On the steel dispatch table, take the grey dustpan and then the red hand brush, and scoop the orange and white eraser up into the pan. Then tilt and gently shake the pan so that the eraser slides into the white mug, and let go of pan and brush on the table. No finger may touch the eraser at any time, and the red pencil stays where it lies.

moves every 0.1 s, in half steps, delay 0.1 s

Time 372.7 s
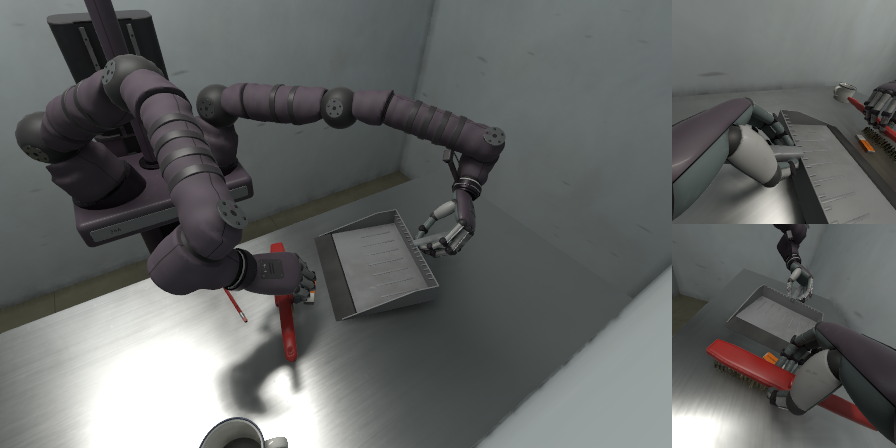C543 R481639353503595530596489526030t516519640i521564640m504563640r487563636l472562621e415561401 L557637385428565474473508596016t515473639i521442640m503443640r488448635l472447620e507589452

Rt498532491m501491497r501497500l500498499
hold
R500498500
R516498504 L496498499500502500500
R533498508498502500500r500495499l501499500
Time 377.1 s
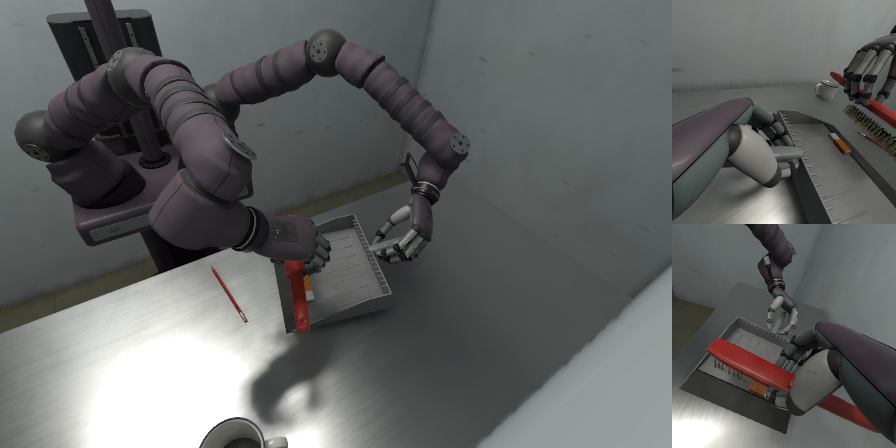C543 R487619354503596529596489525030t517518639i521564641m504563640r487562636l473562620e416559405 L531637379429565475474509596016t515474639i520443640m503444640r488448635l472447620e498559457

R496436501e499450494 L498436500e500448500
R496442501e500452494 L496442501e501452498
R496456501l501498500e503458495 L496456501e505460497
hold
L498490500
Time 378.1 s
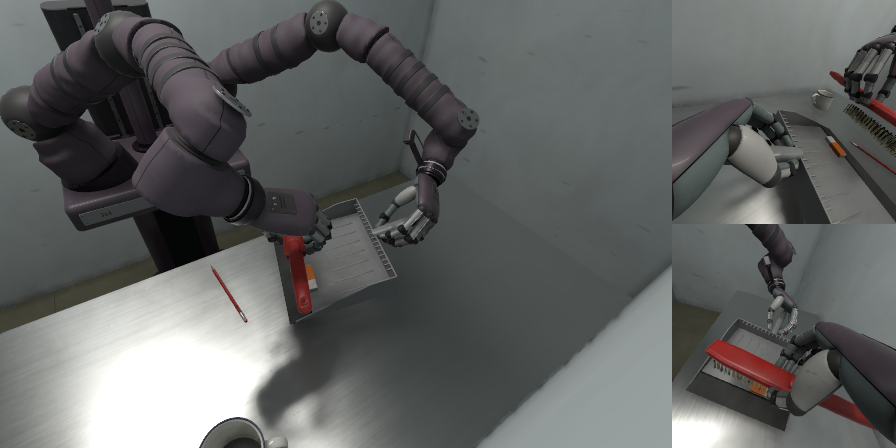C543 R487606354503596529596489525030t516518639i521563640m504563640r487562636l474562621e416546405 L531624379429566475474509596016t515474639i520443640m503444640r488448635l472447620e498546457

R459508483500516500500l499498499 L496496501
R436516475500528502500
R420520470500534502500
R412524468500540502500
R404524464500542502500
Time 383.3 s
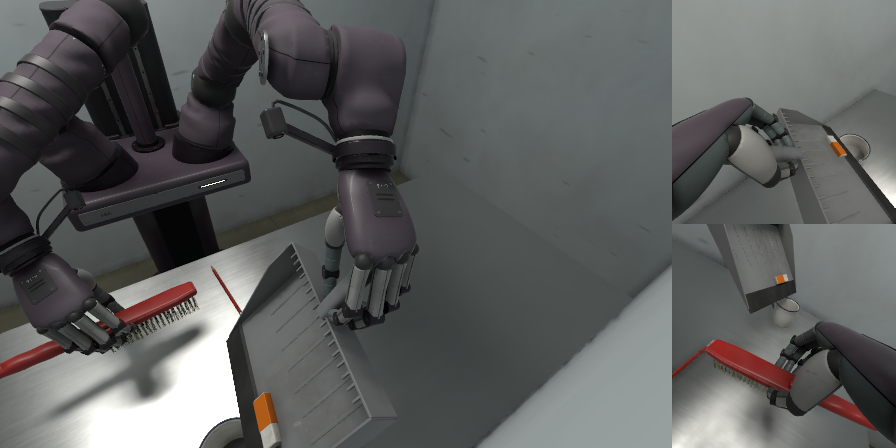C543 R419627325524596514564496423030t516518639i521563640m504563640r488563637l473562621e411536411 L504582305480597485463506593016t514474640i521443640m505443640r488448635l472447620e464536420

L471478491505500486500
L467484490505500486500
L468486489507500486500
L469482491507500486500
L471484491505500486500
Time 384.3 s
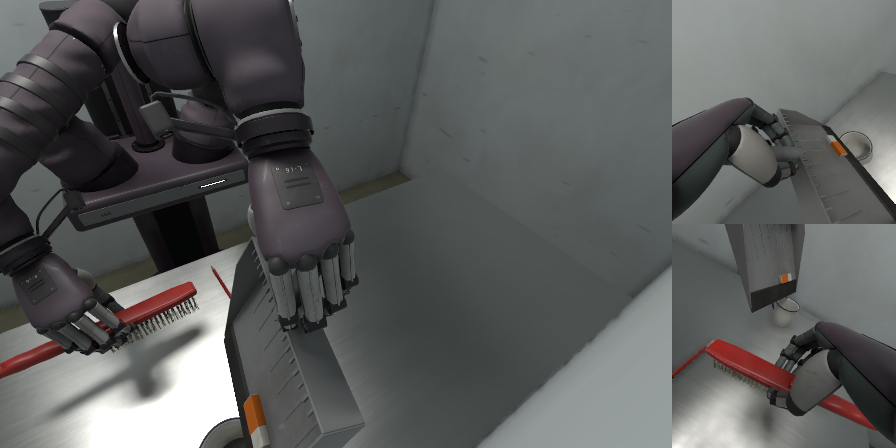C543 R419627325524596514564496423030t516518639i521563640m504563640r488563637l473562621e411536411 L491574299504600496464505593016t515474640i521443640m504443640r488448635l472447620e451536413

L467490490505500486500
L468484489505500486500
L470486489505500486500
L468496489507500488500
L473496492505500488500
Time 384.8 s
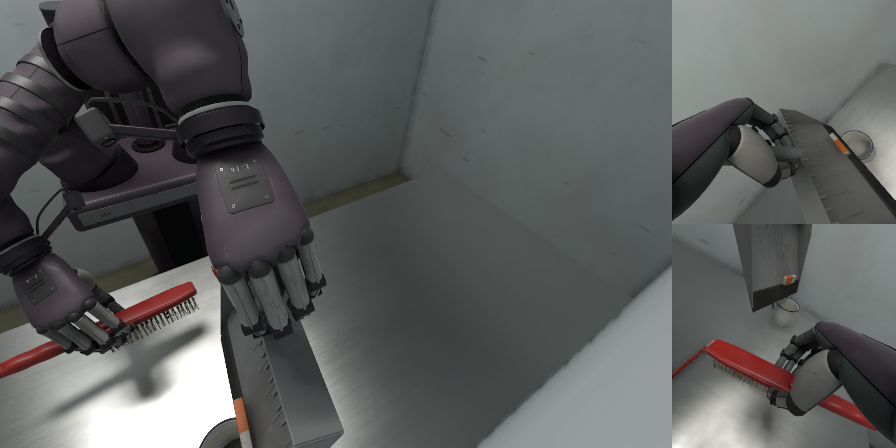C543 R419627325524596514564496423030t516518639i521563640m504563640r488563637l473562621e411536411 L486572297514599501465504593016t515474640i521443640m504443640r488448635l472447620e444539408

L481492497
L488494501501500496500
L493500504
L495506503
hold
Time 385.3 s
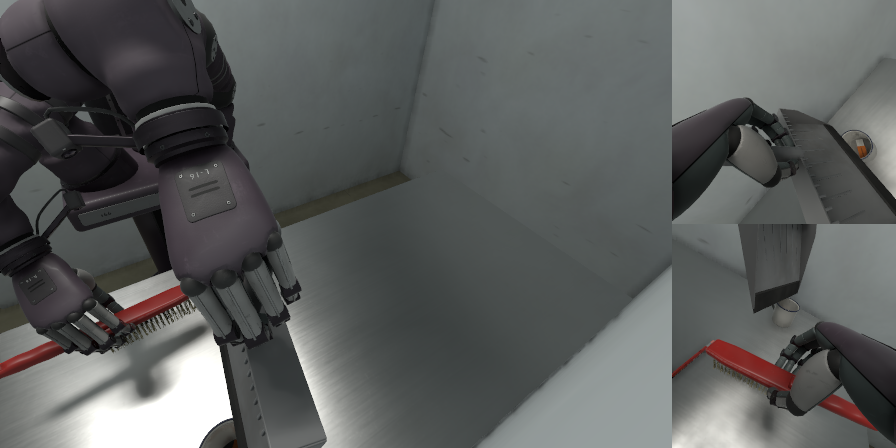C543 R419627325524596514564496423030t516518639i521563640m504563640r488563637l473562621e411536411 L482572295520598504465504594016t515474640i521443640m504443640r488448635l472447620e440542405

hold
hold
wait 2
L500496506
L500496508
hold
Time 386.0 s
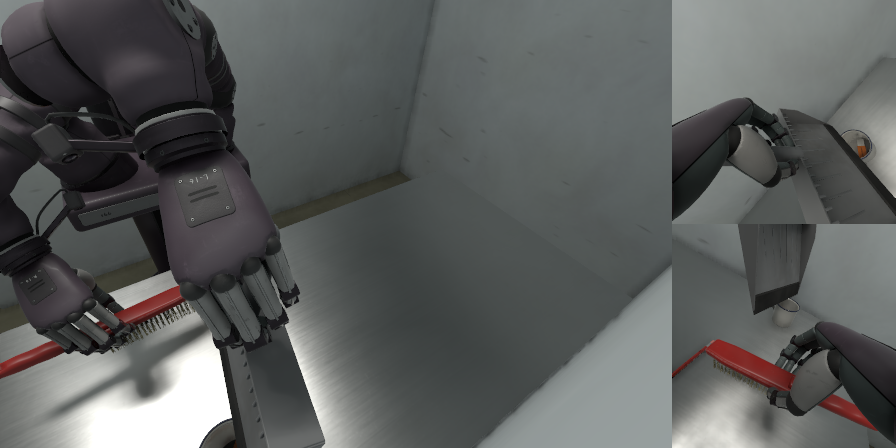C543 R419628325524596514564496423030t516518639i521563640m504563640r488563637l473562621e411536411 L482572295520598504465504594016t515474640i521443640m504443640r488448635l472447620e440541405

hold
hold
hold
L525500517496500507500
L552504528492500516500
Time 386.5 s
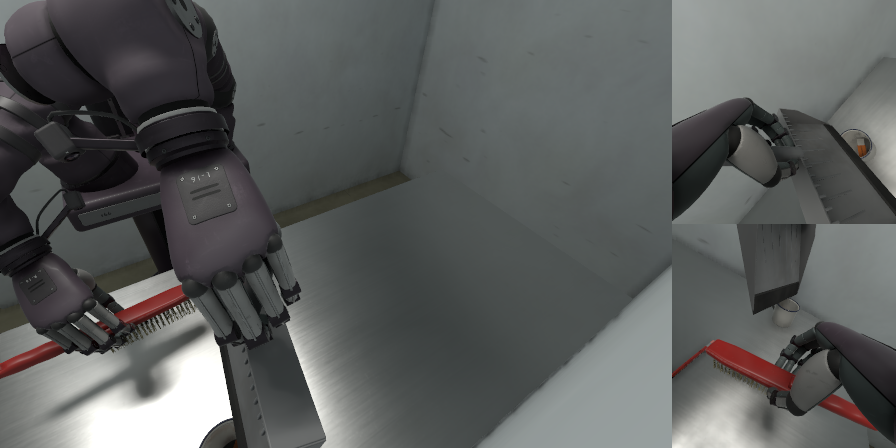C543 R419628325524596514564496423030t516518639i521563640m504563640r488563637l473562621e411536411 L482572295520598504465503594016t515474640i521443640m504443640r488448635l472447620e440541406

L587506544486498528500
L601510551482498535500
L613512554481498540500
L613518558480498542500
L608532562480498542500
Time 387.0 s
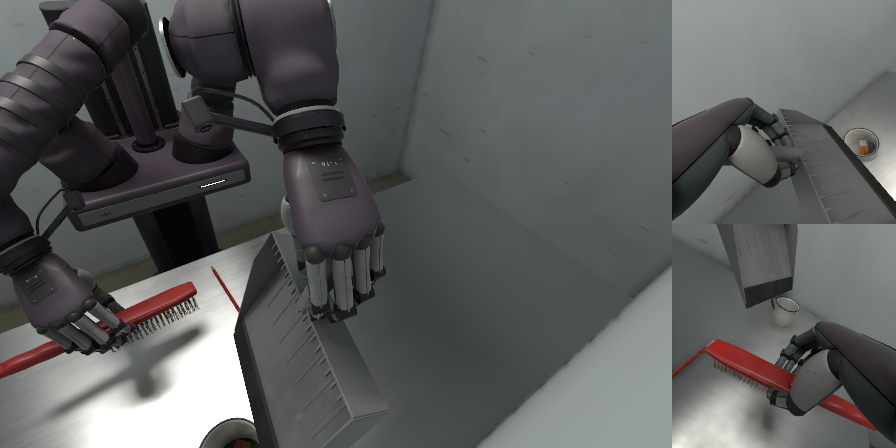C543 R419627325524596514564496423030t516518639i521563640m504563640r488563637l473562621e411536411 L500575304498600493463505593016t515474640i521443640m504443640r488448635l472447620e455535416

L597550567480496542500
L584568572479494540500
L574582574479492538500
L568590576479492538500
L566592576479492540500
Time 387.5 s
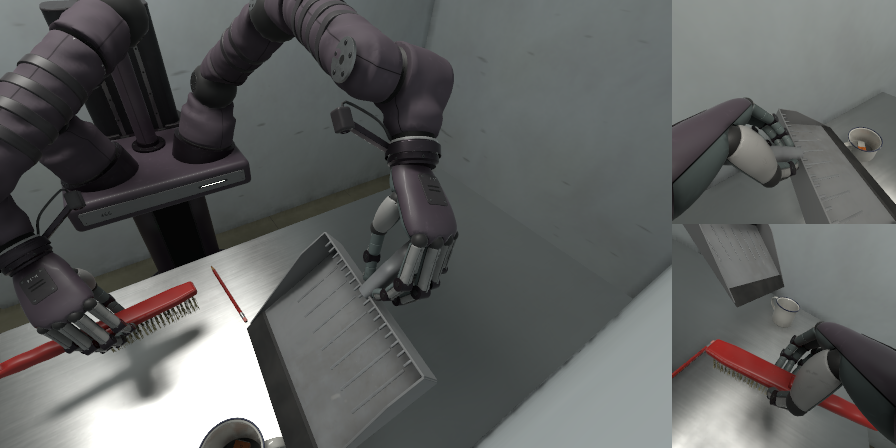C543 R419627325524596514564496423030t516518639i521563640m504563640r488563637l473562621e411536411 L519589317469592478458508590016t515474640i521443640m504443640r488448635l472447620e475535430

L566594576479492540500
L566596576479492540500
Rt501533490m500493498r500496499l500498499 L566596576479492540500
L566596574479492538500
L561594569480492536500
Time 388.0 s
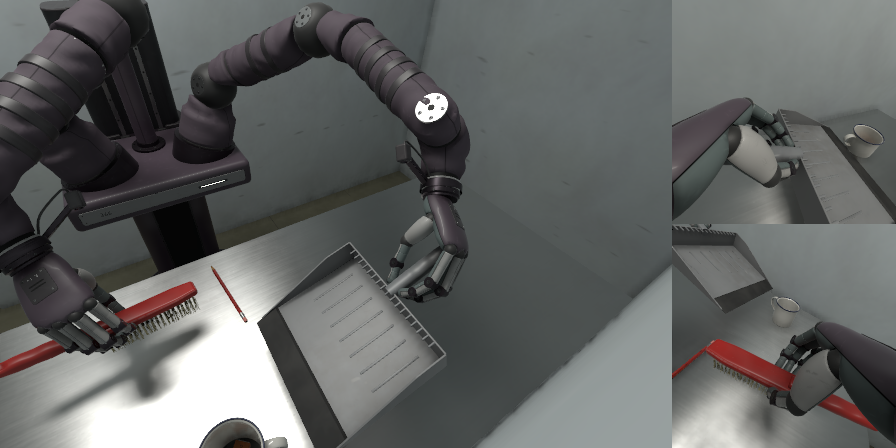C543 R419627325524596514564496423030t516519639i521563640m504563640r488563637l473562621e411536411 L531607331448577463451508587016t515474640i521443640m504443640r488448635l472447620e493546444

L553592563482494533500
L539588548486496526500
L527584534488498519500
L513572519493498512500
L505558511
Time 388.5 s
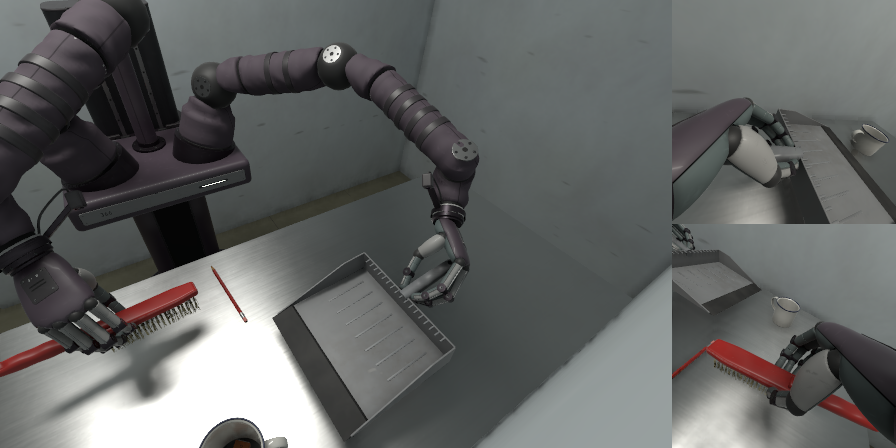C543 R419627325524596514564496423030t516519639i521564640m504563640r487563637l473562621e411536411 L542629343434558452445507584016t515474640i521443640m504443640r488448635l472447620e505565452

L499534504
L499516502499500502500
hold
hold
hold
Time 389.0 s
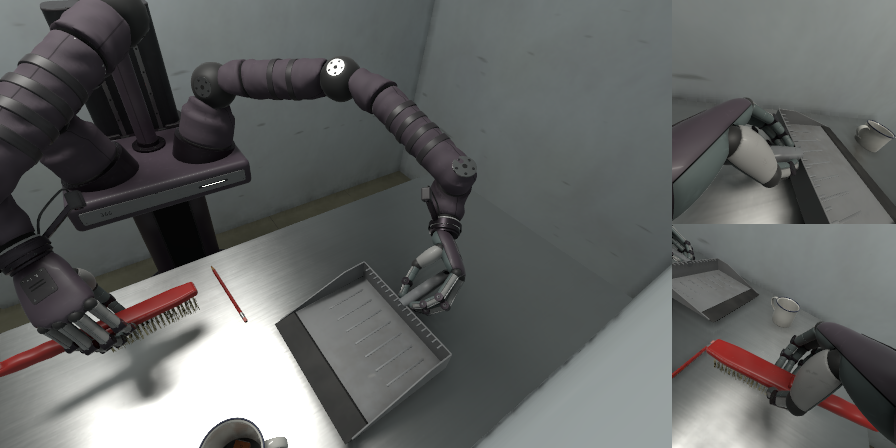C543 R419627325524596514564496423030t516519639i521564640m504563640r487563637l473562621e411536411 L543635344433556451445507583016t515474640i521443640m504443640r488448635l472447620e507572452

hold
hold
L496494499
L495494497
hold
hold
L496496501
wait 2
R496514501 L497506503499500504500
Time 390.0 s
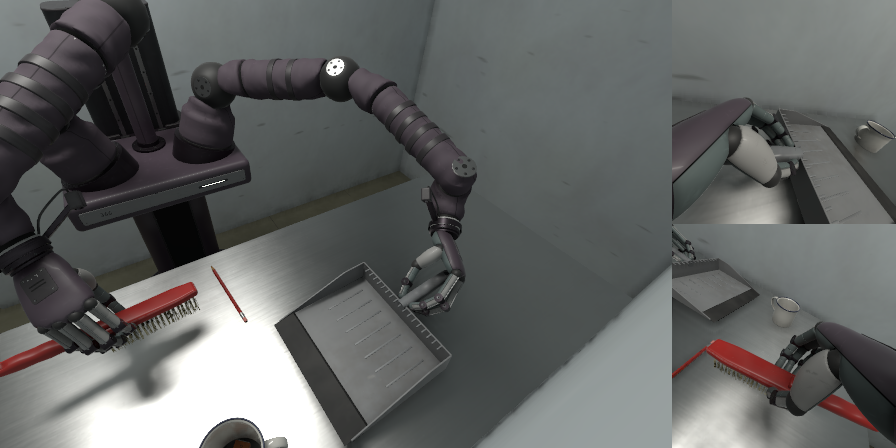C543 R419627325524596514564496423030t516519639i521564640m504563640r487563637l473562621e411536411 L542635344433556451445507583016t515474640i521443640m504443640r488448635l472447620e506572452

R496530501 L497518503497500505500
R496546501 L499530502496500507500
R498548500e501512473 L498532500496500507500
R496544501t499533490m501492497e493502473 L498526500
R498532500e489494474 L496518501
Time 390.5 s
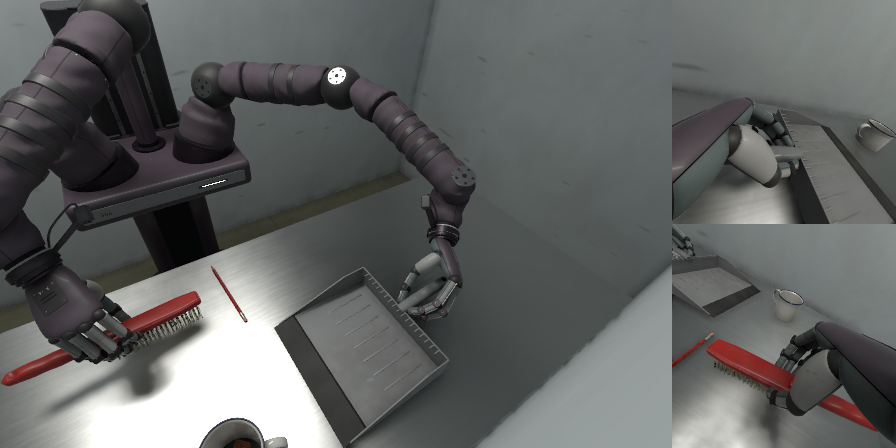C543 R419635325524596514564496423030t516519639i521564640m504563640r487563637l473562621e412538408 L543640344431553450445506583016t515474640i521443640m504443640r488448635l472447620e507576451

R496518501e492494484 L496508501
Rt499525494i499486495m500494498r500497499l500499500 L496502501t503476492i499513495m500508496
Rt500509499i500495499m500498500r500499500 Lt501492498i500504499m500503499
Rt500499500i500501500m500501500r500501500l500501500 Lt500501500i500499500m500499500r500499500l500499500
Rt500497500i500503500m500503500r500503500l500503500 L496500501500500500500t500503500i500497500m500497500r500496500l500496500
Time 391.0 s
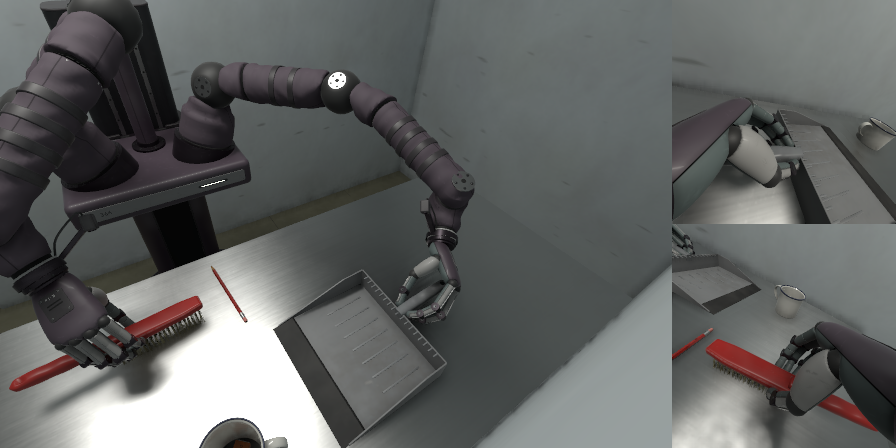C543 R419639325524596514564495423032t516517640i521564641m504564641r487563637l473562621e410537405 L542642344431553450445506583018t515475640i521442640m504443640r488448635l472447620e507579451

Rt500496500i500505500m500505500r500506500l500504500 Lt500504500i500495500m500495500r500494500l500494500
R498500500t499485500i500517500m500515500r500516499l500514501 Lt500516499i500483500m500483500r500480500l500484501
Rt499487500m500514500r500515499l500519500 Lt500516499i500485500l500479501
Rt499492500i500509500 Lt500510500r500485500
Rt500499500i500501500 Ll500492500
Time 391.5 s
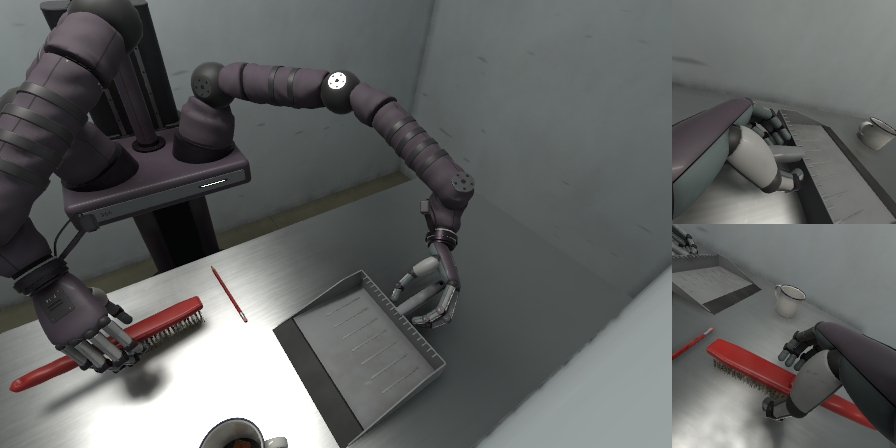C543 R419639325524596514564496423062t515503640i521581641m504579641r487580636l473580621e410537405 L542642344431553450445506583051t515492639i521426640m504426640r488428636l472426621e507579451

Rt500501500
hold
hold
R494484500 L505484505500500498500
R491466498500500502500 L513470509
R489442497 L520450516
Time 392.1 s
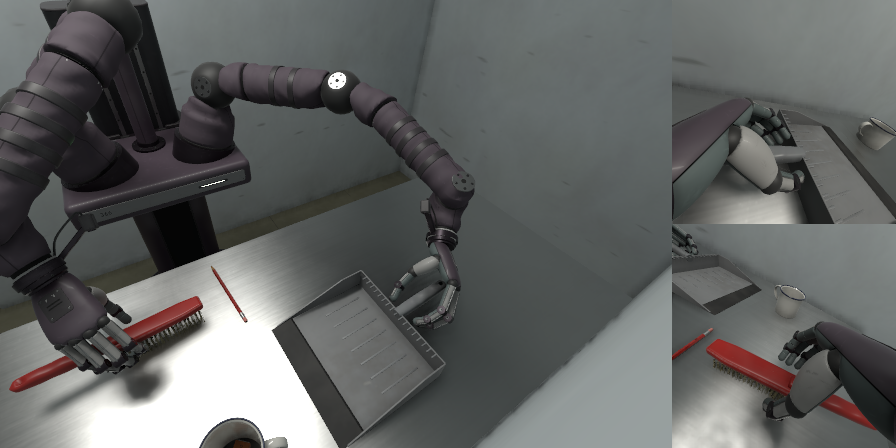C543 R419638325524596514564496423062t515504640i521581641m504581640r487581636l473584621e410537405 L543642344431553450445506583052t515492640i521425640m504425640r488424636l472422621e507579451

R491424496t500494500i500505500m500506500r500506500l500506500 L521434519t500506500i500494500m500494500r500494500l500493500
R489406497t500493500i500506500r500507500 L522414521t500511500i500488500m500488500r500489500l500488500
R490392500t500495500l500505500e477464541 L516400521
R485390516e478464553 L497396528
R482396535e477466565 L473404533
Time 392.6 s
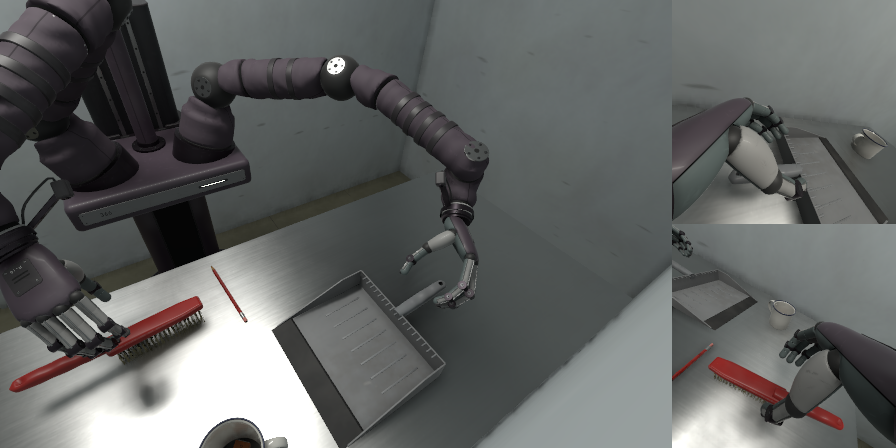C543 R417620324523596514564496423074t515497640i521586641m504586640r487588636l473590621e406530411 L548626348431553450445507583074t515502640i521413640m504413640r488413636l472410621e507571453

R480410552e477468574 L456418540
R478426561e480474575 L448430538
R482440558 L449442533
R483452549 L455454528500500500500
R489470532 L471470517
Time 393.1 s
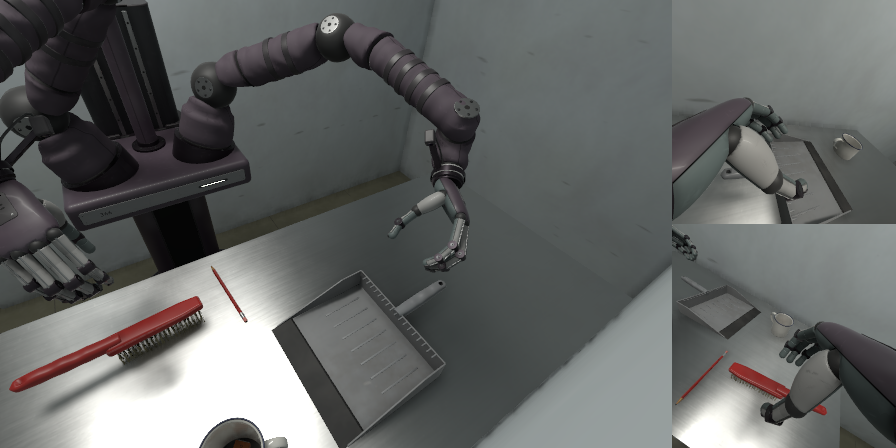C543 R413602335523596514563496423074t515497640i521587641m504586640r487588636l473590621e401523427 L539609355432553450444507583075t515503640i521413640m504413640r488413636l472410621e504554465

L486486510
R495496503
hold
R496498501 L496496501
hold
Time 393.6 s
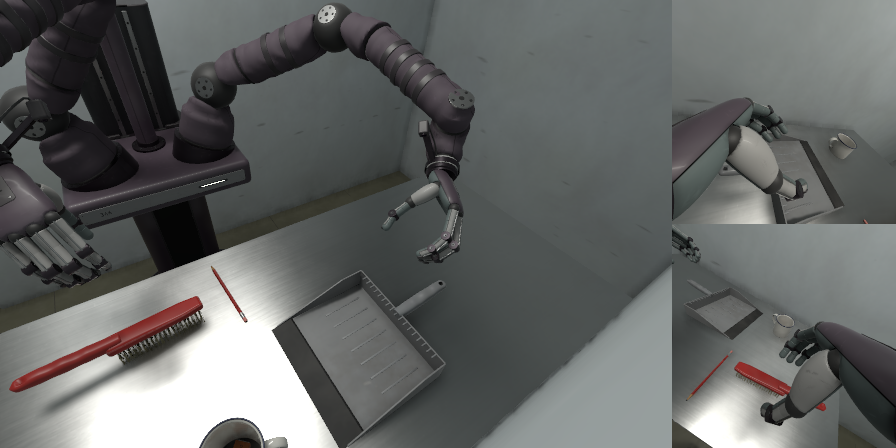C543 R412599338523596515564496423074t515497640i521587641m504586640r487588636l473590621e399522431 L537607357432553450444507583075t515503640i521413640m504413640r488413636l472410621e502549468

hold
hold
hold
hold
hold
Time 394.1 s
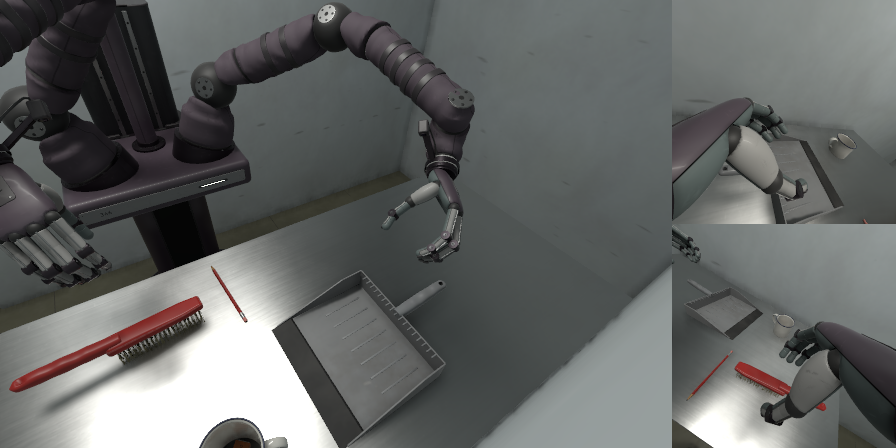C543 R412599338523596515564496423074t515497640i521587641m504586640r487588636l473590621e399522431 L537607357432553450444507583075t515503640i521413640m504413640r488413636l472410621e502549468

hold
hold
hold
hold
hold
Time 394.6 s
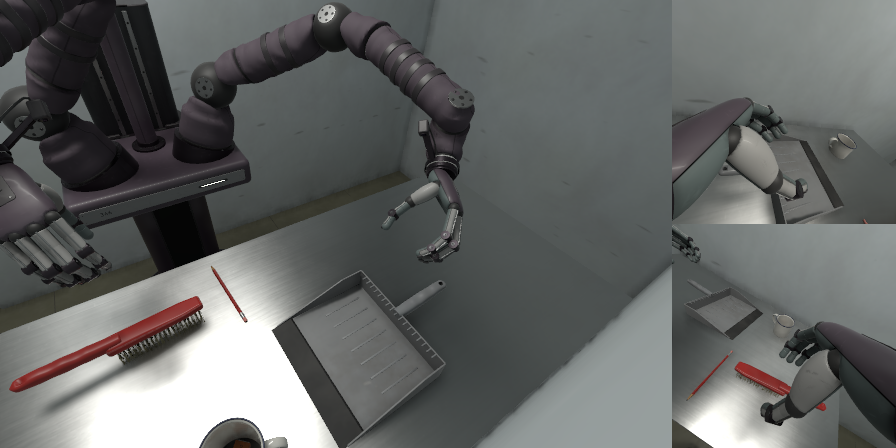C543 R412599338523596515564496423074t515497640i521587641m504586640r487588636l473590621e399522431 L537607357432553450444507583075t515503640i521413640m504413640r488413636l472410621e502549468

done
